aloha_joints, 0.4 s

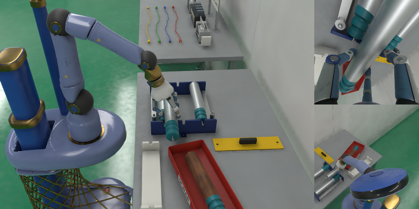R joints 16 -8 6 128 6 39 -13, 434 -54 136, 36 -2 -93, 93 -2 36, 60, tips 0 -37 151, 31 22 149, -32 23 149. Torso joints 453. Base. Camera 350 -1030 913, 2 80 -60, 100 -4 -2
[0.285, -0.139, 0.102, 2.238, 0.102, 0.675, -0.229, 0.43, 0.000, -0.037, 0.151, 0.031, 0.022, 0.149, -0.032, 0.023, 0.149, 0.453, 0.000, 0.000, 0.000]

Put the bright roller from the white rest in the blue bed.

[0.145, 0.083, 0.313, 1.968, -0.083, 0.886, 0.232, 0.32, 0.000, -0.015, 0.145, 0.025, 0.010, 0.147, -0.026, 0.010, 0.147, 0.453, 0.000, 0.000, 0.000]
